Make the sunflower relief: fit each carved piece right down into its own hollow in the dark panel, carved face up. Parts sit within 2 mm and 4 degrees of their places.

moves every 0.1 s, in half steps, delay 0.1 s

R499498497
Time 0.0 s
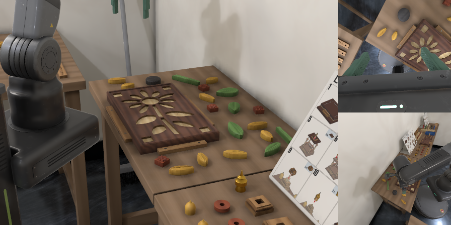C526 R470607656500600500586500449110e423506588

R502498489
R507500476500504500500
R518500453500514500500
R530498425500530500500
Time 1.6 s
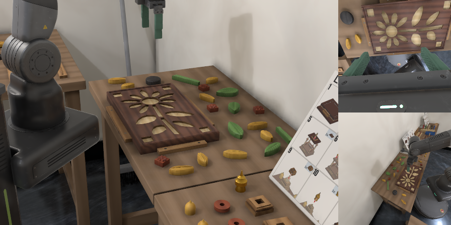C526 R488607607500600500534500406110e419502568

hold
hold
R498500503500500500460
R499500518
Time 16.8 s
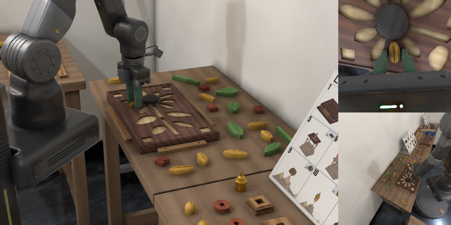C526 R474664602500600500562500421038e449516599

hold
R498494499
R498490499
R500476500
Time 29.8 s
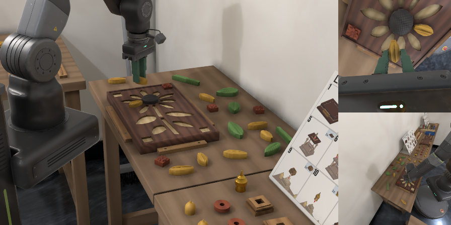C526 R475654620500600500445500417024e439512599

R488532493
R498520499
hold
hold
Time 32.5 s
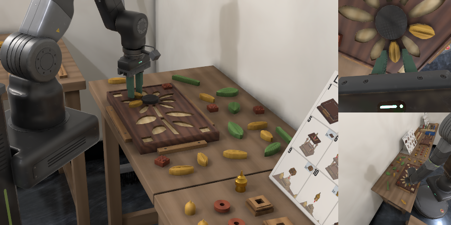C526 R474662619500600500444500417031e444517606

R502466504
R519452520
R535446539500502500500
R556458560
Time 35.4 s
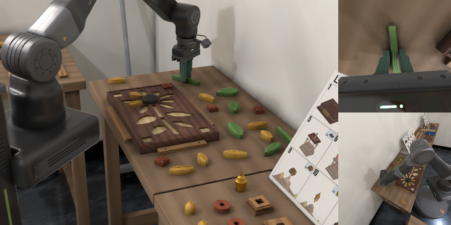C526 R517668665500600500441500420014e465543627

hold
R498500499500500500495
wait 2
R498482499
R499462497
R497432489500492500500
R494414474500482500500
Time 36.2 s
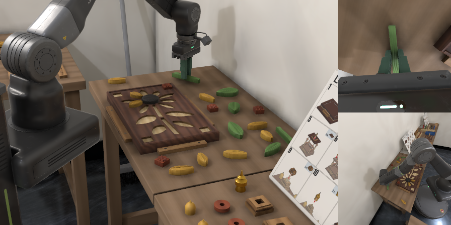C526 R517663665500600500441500419014e462538623

R491424448500462500500
R488450428500444500500
R486472420500438500500
R486486420498436499500
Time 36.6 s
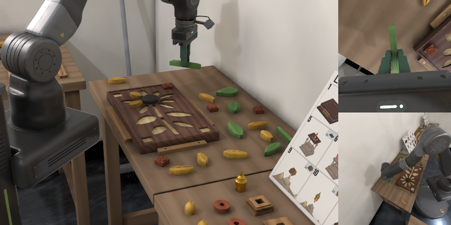C526 R515650655500600501465501406014e458529615

R488494421498436499500
R488498421500436500500
R487498419499436502500
R486498420498436499500
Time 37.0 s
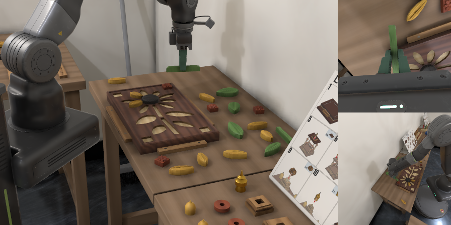C526 R512648635500600501519501402014e456521603

R486498420498436499500
R486498420498434499500
R488498421500434500500
R488498421500436500500
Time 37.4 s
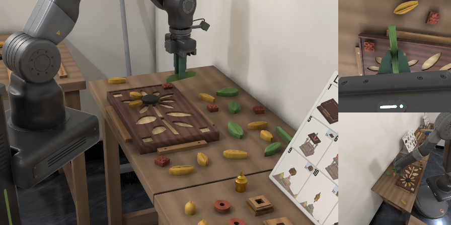C526 R509648617500600500564500423014e455517594

R486498420498436499500
R486498420498436499500
R488498421500436500500
R486500420500434500500
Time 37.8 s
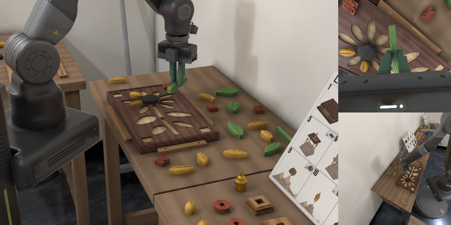C526 R507648600500600501592500462014e454514586

R486500420498434499500
R486500420498436499500
R485506418498436499500
R486512416498440499500
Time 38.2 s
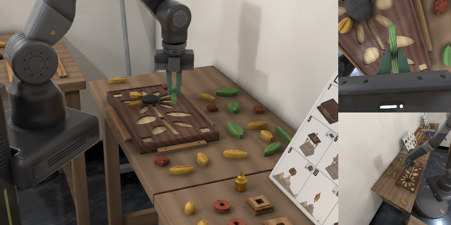C526 R504648582500600501599500511014e454512577

R487528426498454499500
R490540441498470499500
R494540466
R497532489499496502500
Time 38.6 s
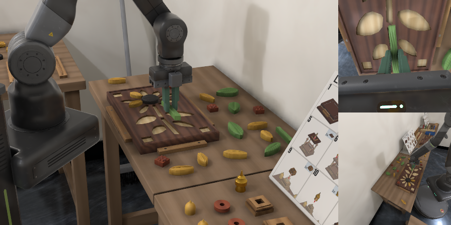C526 R502655567500600500592500540014e461514573

R497518501
hold
hold
hold
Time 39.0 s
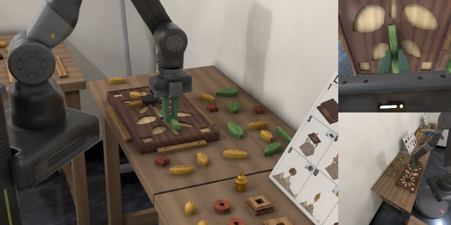C526 R502659567500600500591500541014e463516574

hold
R500502500
R500506500
R498510499
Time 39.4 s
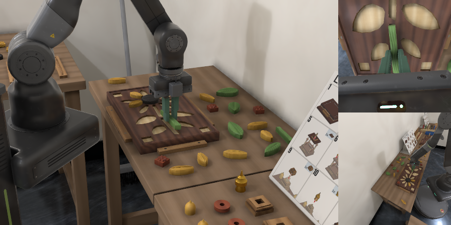C526 R502659567500600500591500541014e464516574

R498510499
R498510499
R497510501
R497510501
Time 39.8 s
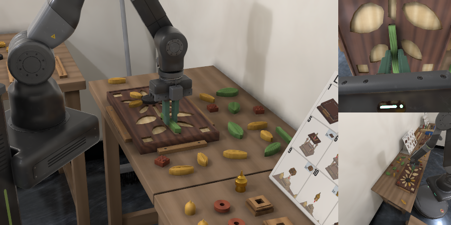C526 R502662567500600500591500540014e467518575

R499510502
R500508500
hold
R498502499
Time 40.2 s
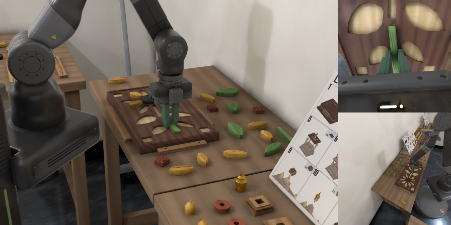C526 R502663567500600500591500540014e468519575

hold
hold
R497500501500500500514
R497500501500500500507
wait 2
R498498499
hold
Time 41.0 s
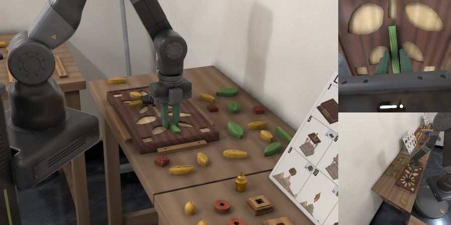C526 R502663567500600500591500540021e468519575

R499494502
R499490502
R497480501
R503470499
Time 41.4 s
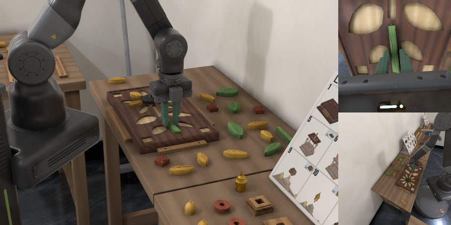C526 R502661567500600500591500540021e466517574

R523454500501502498500
R548446500500504500500
R575456502500506500500
R598474501500508500532
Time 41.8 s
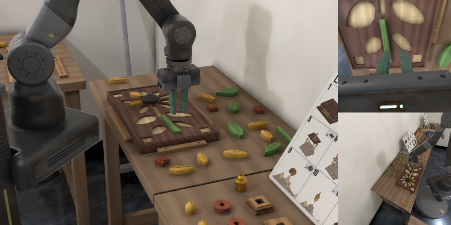C526 R510652567500600500592500539021e461515572

R607490502500508500500
R607498502498508499500
R606506501498508499500
R598516501500508500500
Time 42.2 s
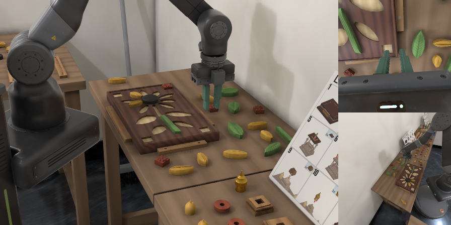C526 R536651567500600500595500532039e475523572

R578528501501506498500
R553536501501504498500
R525534501
R505526499
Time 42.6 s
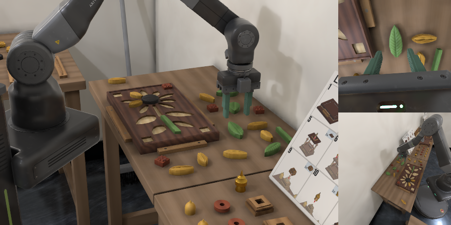C526 R549658567499600500596501529053e485532573

R498512499
hold
hold
hold
R497512501
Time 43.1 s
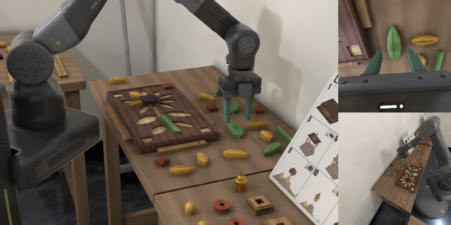C526 R549660567500600500596500529053e486533573

R497526501500502500500
R497532501
R498530499
R498522499
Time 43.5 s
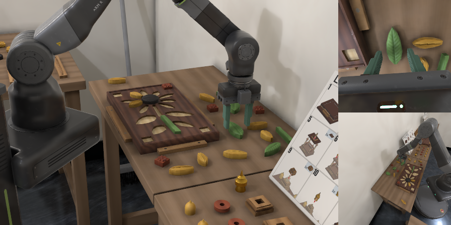C526 R549666567500600500596500528053e490537574

R498512499499500497478
hold
R497502501500500500500
hold
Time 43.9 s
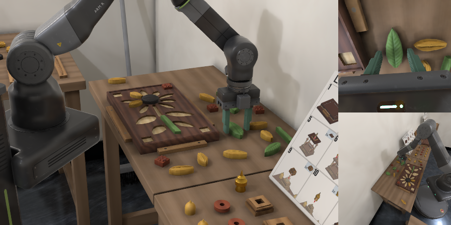C526 R549668567500600500596500528053e491538574

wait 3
R498498499500500500494
hold
hold
R497482501
R497462501500502500500
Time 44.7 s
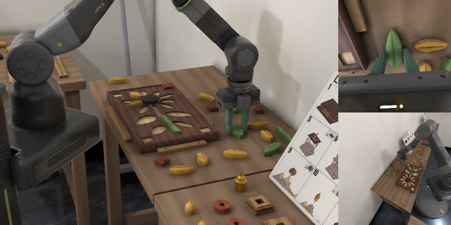C526 R549668567500600500596500528035e490537574

R492438502500514500500
R485424505500528500500
R472434512500544500500
R463456516500558500500
